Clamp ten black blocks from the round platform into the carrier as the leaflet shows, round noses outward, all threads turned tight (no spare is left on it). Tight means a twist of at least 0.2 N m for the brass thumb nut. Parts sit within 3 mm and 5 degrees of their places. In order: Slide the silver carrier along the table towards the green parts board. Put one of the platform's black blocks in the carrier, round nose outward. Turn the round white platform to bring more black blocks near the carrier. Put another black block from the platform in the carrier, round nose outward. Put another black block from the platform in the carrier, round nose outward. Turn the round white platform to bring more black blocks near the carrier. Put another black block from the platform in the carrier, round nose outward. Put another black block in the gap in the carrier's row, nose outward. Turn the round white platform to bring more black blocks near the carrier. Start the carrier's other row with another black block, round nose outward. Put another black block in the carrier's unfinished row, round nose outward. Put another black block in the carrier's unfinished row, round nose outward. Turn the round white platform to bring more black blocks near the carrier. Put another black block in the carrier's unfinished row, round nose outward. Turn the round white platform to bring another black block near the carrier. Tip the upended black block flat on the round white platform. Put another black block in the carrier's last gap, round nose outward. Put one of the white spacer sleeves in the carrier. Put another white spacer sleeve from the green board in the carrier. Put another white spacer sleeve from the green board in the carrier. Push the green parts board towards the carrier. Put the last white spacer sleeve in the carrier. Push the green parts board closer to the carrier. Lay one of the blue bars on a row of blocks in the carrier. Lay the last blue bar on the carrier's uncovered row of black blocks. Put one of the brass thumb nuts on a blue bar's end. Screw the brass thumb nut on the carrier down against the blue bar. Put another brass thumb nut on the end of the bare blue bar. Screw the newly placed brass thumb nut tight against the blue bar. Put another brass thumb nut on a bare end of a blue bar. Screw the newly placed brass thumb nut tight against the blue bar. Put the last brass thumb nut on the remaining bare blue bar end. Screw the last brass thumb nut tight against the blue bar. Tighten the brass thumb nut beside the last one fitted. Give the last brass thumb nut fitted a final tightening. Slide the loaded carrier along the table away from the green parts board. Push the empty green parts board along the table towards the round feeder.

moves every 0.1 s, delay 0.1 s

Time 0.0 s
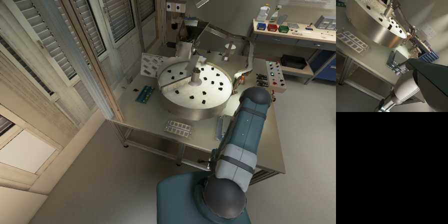C551 R569721326499600500550500587096t515488623i521606624m504606625e579590336

hold
B500500502
B500500508
B500500517
B500500527
B500500535
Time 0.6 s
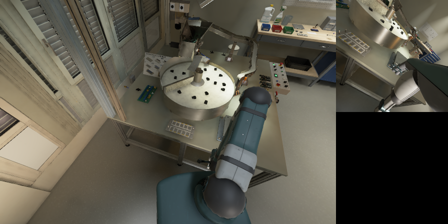C551 R569721326499600500550500587096t515488623i521606624m504606625e579590336

B500500543
R499500500 B500500550
B500500557
B500500564
B500500569
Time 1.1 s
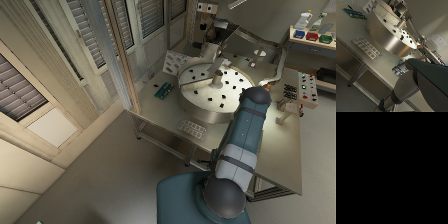C551 R569721326499600500550500587096t515488623i521606624m504606625e581590335

B500500574
B500500578
B500500581
B500500583
B500500584
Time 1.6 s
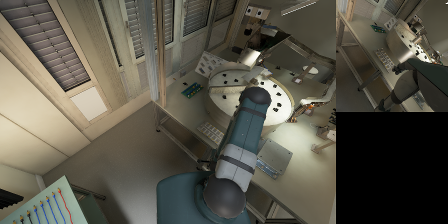C551 R569721326499600500550500587096t515488623i521606624m504606625e581590335

B500500585
B500500584
B500500583
B500500581
B500500577
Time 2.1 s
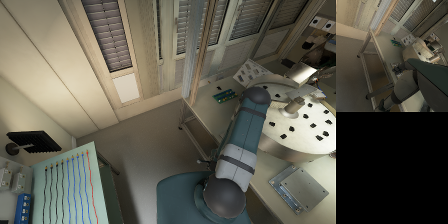C551 R569721326499600500550500587096t515488623i521606624m504606625e581590335

B500500573
B500500568
B500500563
B500500556
B500500549
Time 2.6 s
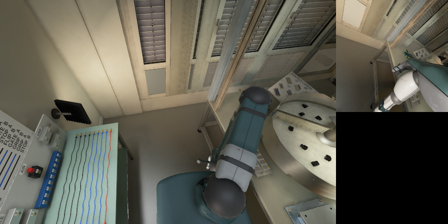C551 R569721326499600500550500587096t515488623i521606624m504606625e580590335

B500500541
B500500534
B500500525
B500500516
R501500500 B500500507
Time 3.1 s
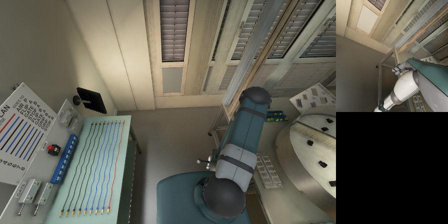C551 R569721326499600500550500587096t515488623i521606624m504606625e579590336

B503500500
B508500494
B515500488
B522500483
B529499479
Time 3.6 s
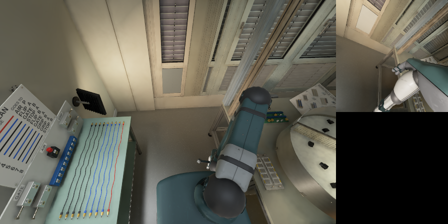C551 R569720327499600500550500587096t515488623i521606624m504606625e578590336

B536499474
B542499470
B548499467
B553498462
B558498459
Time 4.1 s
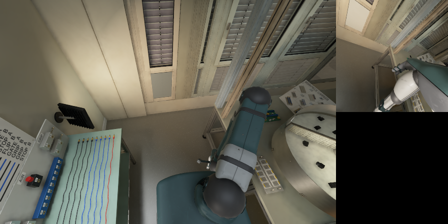C551 R569720327499600500550500587096t515488623i521606624m504606625e578590334

B562497456
R501500500 B566497454
R501500500 B569497452
B571497451
B573496448
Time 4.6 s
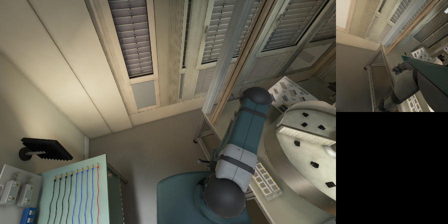C551 R569720326500600500550500587096t515488623i521606624m504606625e578590333

B574496448
B574496449
B574496449
B573496449
B572497451
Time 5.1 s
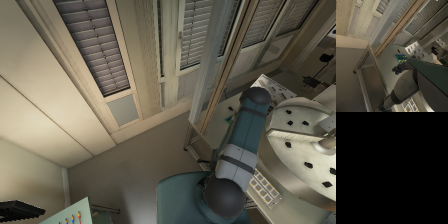C551 R569720326500600500550500587096t515488623i521606624m504606625e578590333

B569497453
B566497453
B563497455
B559497459
B554498463
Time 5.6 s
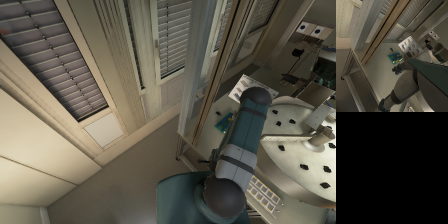C551 R569721326500600500550500587096t515488623i521606624m504606625e578590333

B548498467
B542498471
B536499475
B530499481
B524499483
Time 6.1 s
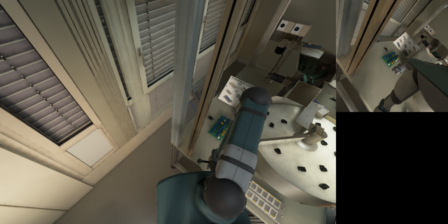C551 R569721326499600500550500587096t515488623i521606624m504606625e578590334

B517499488
B509499494
hold
R499499499
hold
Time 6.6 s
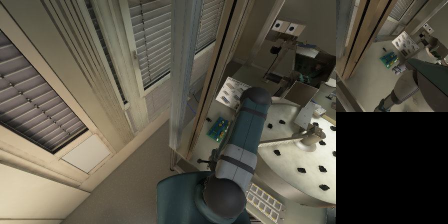C551 R569721326499600500550500587096t515488623i521606624m504606625e579590336

hold
hold
hold
hold
hold
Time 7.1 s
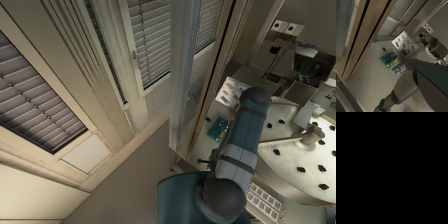C551 R569720327499600500550500587096t515488623i521606624m504606625e579590336

hold
B500500499
B500500492
B500500481
B500500469
R501500500 B501500459
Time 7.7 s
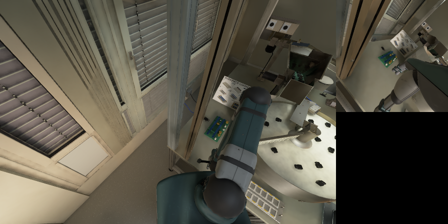C551 R569720327499600500550500587096t515488623i521606624m504606625e578590337

B501500449
B500500440
B500500433
B500500427
B500500423
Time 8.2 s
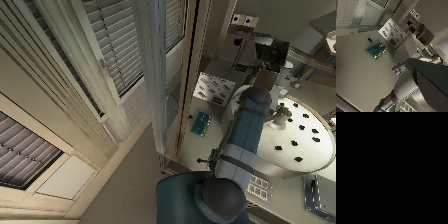C551 R569720327499600500550500587096t515488623i521606624m504606625e577590337

B500500419
B501500418
B501500420
R501500500 B500500422
B500500426
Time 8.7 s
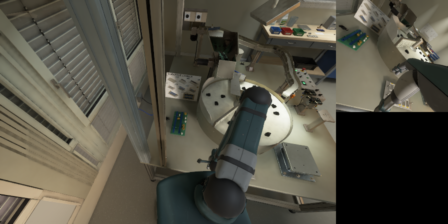C551 R569720326499600500550500587096t515488623i521606624m504606625e576590337

B500500431
B500500438
B500500446
B500500456
R499500500 B499500467
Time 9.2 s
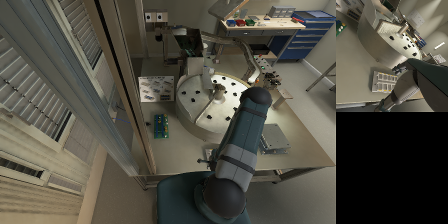C551 R569720326499600500550500587096t515488623i521606624m504606625e577590337

B499500478
B500500488
hold
hold
hold
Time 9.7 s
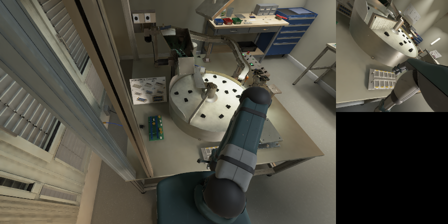C551 R569720327499600500550500587096t515488623i521606624m504606625e579590336

hold
hold
hold
Ri501500500m501500500
Ri502500500m502500500
hold
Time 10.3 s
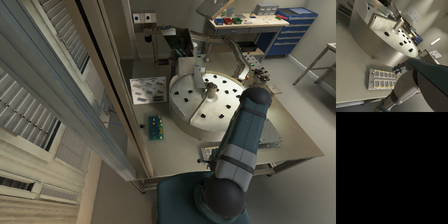C551 R569720327499600500550500587096t515488623i522605624m505606625e579590336

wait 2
Ri501500500
hold
R501499502500499499500t500508501i501489501m500492500
R503497507500496498500t500511501i500485501m500488500
R506495514499493495500t500513501i500486501m500488500
R509492521499490493500t500512500i500489500m500488500
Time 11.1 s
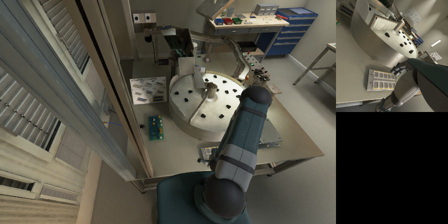C551 R570720329502600500547499588084t515497624i524593626m506597625e578589336

R511489526499487491500t500512500i500489500m500488500
R512488529499486490500t500512500i500490500m501488500
R512488530499486490500t500512500i500489500m501488500
R512488530499486489500t500511500i500493500m500488500
R512488530499486489500t500509500i500495500m500495500
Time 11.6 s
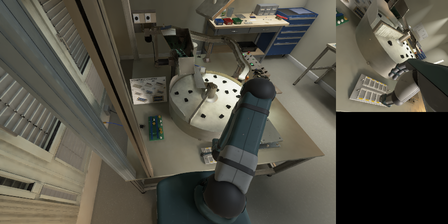C551 R577714343519598500524495597049t515514624i524577626m507580625e574578334

R512489530499487489500t500502500i500496500m500495500
R511490527499488490500t500503500m500497500
R508492521499491492500t500503499i500496499m500497499
R506494514499494495500t500501500i500499500m500498500
R503497506500497497500t500506499i500496499m500496499
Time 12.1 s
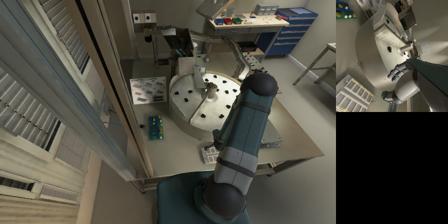C551 R583709356536593503502496600035t515521624i524571625m506572625e570572332

Rt500499500i500501500m500500501
Rt500500501m500501500
Rt500498500
hold
R500503500e500503500
R500508500e500508500
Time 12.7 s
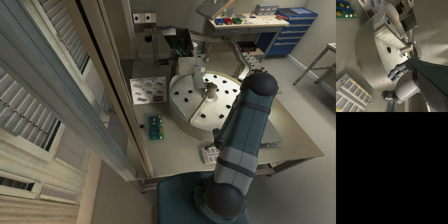C551 R584708357537593504501495600035t515522624i524572625m507572625e570571332

R500513500e500513500
R500517500e500517500
R500521500e500521501
R500525500e501525502
R500525500e501525502
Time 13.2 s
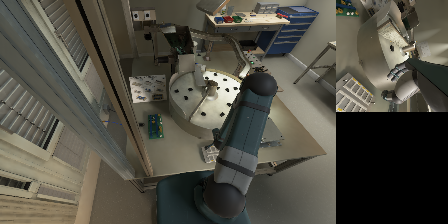C551 R584709357537593504501495600035t515522624i524572625m507572625e570572332

R500522500e500522500
R500522500e500521500
R500522500e500522500
R500522500e500522500
R500522500e500522500
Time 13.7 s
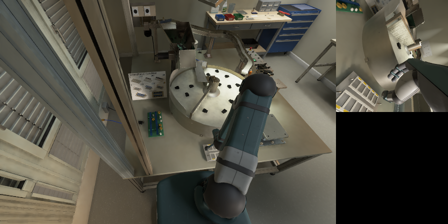C551 R584710357537593504501495600035t515522624i524572625m507572625e571573333

R499522500e500522500
R499521500e500521500
R500521500e500521500
R500520500e500520499
R500521500e500521499
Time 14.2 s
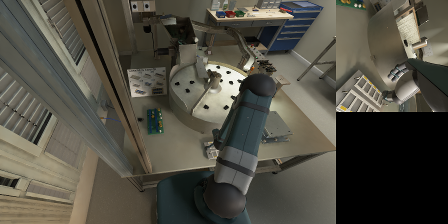C551 R584710357537593504501495600035t515522624i524572625m507572625e571573333

R500522500e500521500
R500522500e500522500
R500523500e500522500
R500523500e500523500
R500522500e500522500
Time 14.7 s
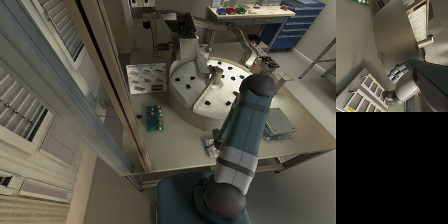C551 R584710357537593504501495600035t515522624i524572625m507572625e570573332

R500520500e500520500
R500520500e500520500
R500520500e500520500
R500520500e500519499
R500517500e499516497
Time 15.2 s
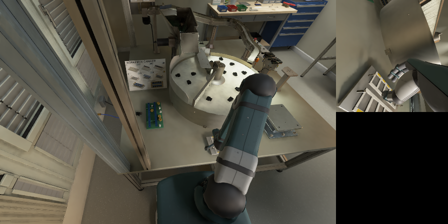C551 R584710357537593504501495600035t515522624i524572625m507572625e571573333

R500512500e499511497
R500506500e499506498
R500502500
hold
hold
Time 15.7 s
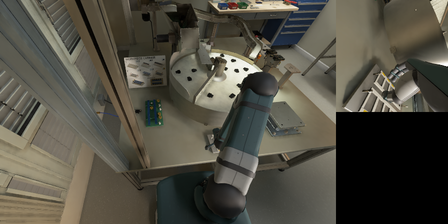C551 R584708357537593504501495600035t515522624i524572625m507572625e570571331

R500510500
R500518499
R500522499
R499520500
R497514500500500501500
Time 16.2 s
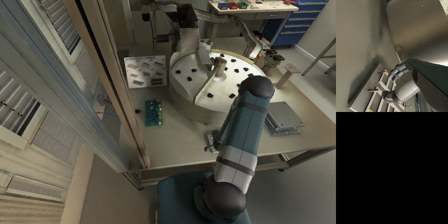C551 R584714357537593504501496600035t515522624i524572625m507572625e571577334

R493508500500500502500
R486503499500500504500
R480501498500500505500
R474501496499500506500i500499500
R470500496499500507500t506511499i500493499m500496499
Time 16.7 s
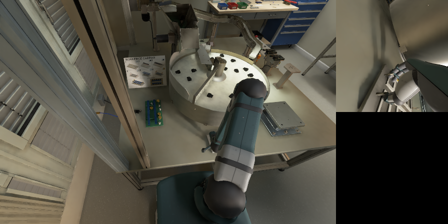C551 R578718357533594504501495600040t511519624i523576626m507572625e569581337

R469500496499500507500t507521497i500487498m500492498
R469500496499499507500t508531492i500481496m499487496
R469501496498499506500i500480496
R469501496498499507500t507519495i500484497
R469501495499500507500t500479506i502505501m501511504
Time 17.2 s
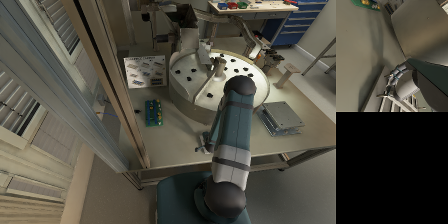C551 R564719356521598502502497600006t515543619i521567624m506561622e560580340

R468500496499499507500i502510502
R468501497499499506500i503508501
R471501498499500506500i501503500m500503500
R472500499499500507500i501499500m500501500
R472500499499500507500i500498500
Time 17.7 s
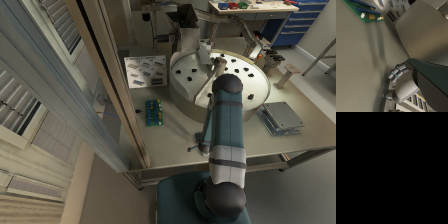C551 R550719355510600501502499600035t515523624i524574625m507572626e550580342

R472501499500500506500
R472501499500500506500
R472501500499500506500
R472500500499500506500
R471500500499500506500
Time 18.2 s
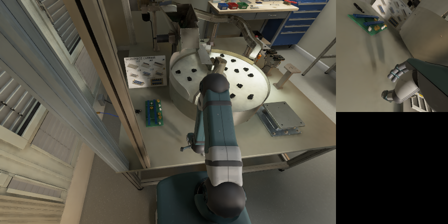C551 R535719354499600500502500600035t515522625i524572625m507572626e539580343

R471501500500500506500
R472501500500500506500
R472500500499500506500
R472500501499500506500
R472501501500500506500
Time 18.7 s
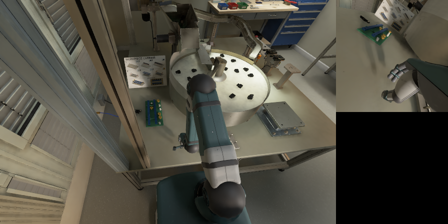C551 R520720355488599499502502600035t515522625i524572625m507572626e527581343

R472501500500500506500
R473500500499500506500
R475500501499500505500
R478500501500500505500
hold
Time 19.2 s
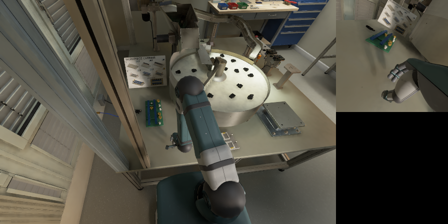C551 R506720355478597498502503600035t515522625i524572625m507572626e517581341

R497499501500500501500
R503496501500500499500
R505492501
R504488500
R502487499
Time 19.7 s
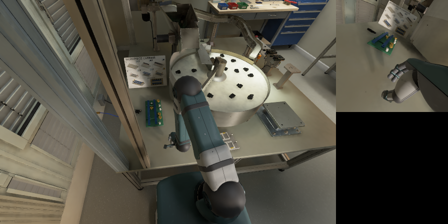C551 R504718356476597498502503600035t515522625i524572625m507572626e516580340

R500491500
hold
R500499500
hold
R502500500t500502500m500499500
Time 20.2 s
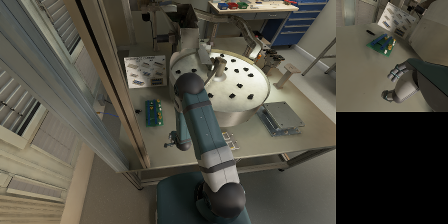C551 R504714356476597498502503600035t515522625i524572625m507572626e517576338

R511499500501501499500t501508499i499496500m500496499
R523498501503503498500t500501500i500499500m500499500
R536496502505504496500t500509498i499495499m500495499
R546496502506505495500t499498500i500499500m500499500
R551496502506507494500
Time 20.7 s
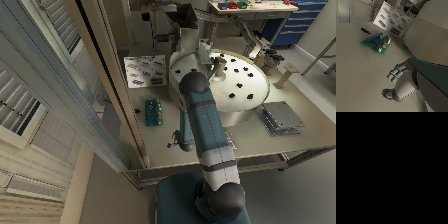C551 R513713356480598503506498600028t515526624i524569625m507570625e523576340

R552496502506507493500i500501501
R552495502505507492500i500501500m500501500
R553495502505507492500
R552495502505508492500
R549496502504507492500
